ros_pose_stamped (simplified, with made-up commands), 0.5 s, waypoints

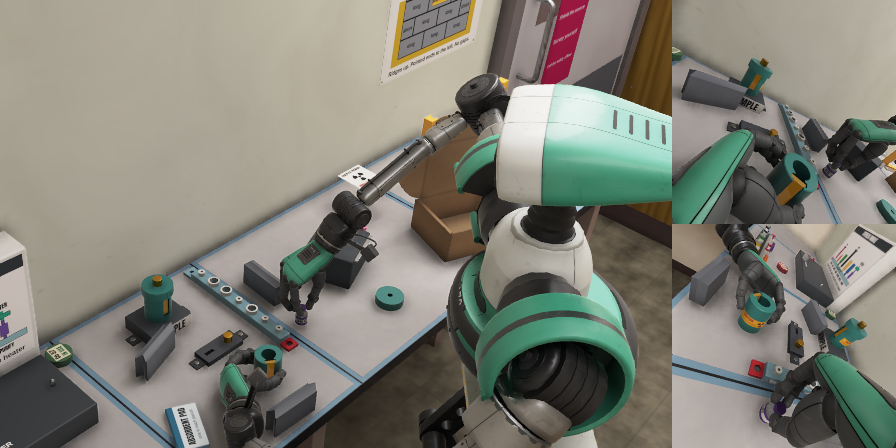R 336 -313 47, -1 -1 -100, 85 53 -1, 10, tips 15 31 125, 24 54 126, 6 57 125, -10 41 66, -21 40 59. L 392 -150 39, -54 -78 -30, -82 57 0, 46, tips 15 -15 124, 24 -76 125, 6 -77 125, -10 -43 56, -22 -42 51. Base. Camera 345 1024 1220, -3 -81 -58, -100 -3 9
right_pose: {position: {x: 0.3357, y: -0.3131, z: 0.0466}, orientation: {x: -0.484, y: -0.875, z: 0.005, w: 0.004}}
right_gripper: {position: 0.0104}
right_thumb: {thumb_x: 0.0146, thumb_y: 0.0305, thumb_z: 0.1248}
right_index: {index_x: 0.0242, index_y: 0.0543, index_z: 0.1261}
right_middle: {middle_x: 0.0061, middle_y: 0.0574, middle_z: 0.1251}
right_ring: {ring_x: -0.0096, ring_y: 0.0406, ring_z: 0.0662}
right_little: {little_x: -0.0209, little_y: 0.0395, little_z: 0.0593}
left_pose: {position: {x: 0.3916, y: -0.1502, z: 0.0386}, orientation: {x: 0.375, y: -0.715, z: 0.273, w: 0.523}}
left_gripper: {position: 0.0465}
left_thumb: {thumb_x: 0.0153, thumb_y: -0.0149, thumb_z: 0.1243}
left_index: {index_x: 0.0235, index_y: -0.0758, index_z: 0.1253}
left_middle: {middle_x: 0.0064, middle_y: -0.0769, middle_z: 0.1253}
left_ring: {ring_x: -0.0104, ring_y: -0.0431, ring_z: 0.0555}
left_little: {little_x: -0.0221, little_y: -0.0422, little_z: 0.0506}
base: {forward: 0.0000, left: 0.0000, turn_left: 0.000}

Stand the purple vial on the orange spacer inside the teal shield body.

right_pose: {position: {x: 0.3461, y: -0.2839, z: 0.1093}, orientation: {x: -0.489, y: -0.872, z: 0.001, w: 0.003}}
right_gripper: {position: 0.0000}
right_thumb: {thumb_x: 0.0158, thumb_y: 0.0424, thumb_z: 0.1218}
right_index: {index_x: 0.0229, index_y: 0.0519, index_z: 0.1242}
right_middle: {middle_x: 0.0063, middle_y: 0.0510, middle_z: 0.1236}
right_ring: {ring_x: -0.0095, ring_y: 0.0406, ring_z: 0.0607}
right_little: {little_x: -0.0201, little_y: 0.0396, little_z: 0.0549}
left_pose: {position: {x: 0.3910, y: -0.1497, z: 0.0390}, orientation: {x: 0.375, y: -0.715, z: 0.273, w: 0.523}}
left_gripper: {position: 0.0325}
left_thumb: {thumb_x: 0.0159, thumb_y: -0.0269, thumb_z: 0.1226}
left_index: {index_x: 0.0231, index_y: -0.0698, index_z: 0.1245}
left_middle: {middle_x: 0.0062, middle_y: -0.0723, middle_z: 0.1242}
left_ring: {ring_x: -0.0101, ring_y: -0.0425, ring_z: 0.0557}
left_little: {little_x: -0.0215, little_y: -0.0413, little_z: 0.0510}
base: {forward: 0.0000, left: 0.0001, turn_left: 0.000}
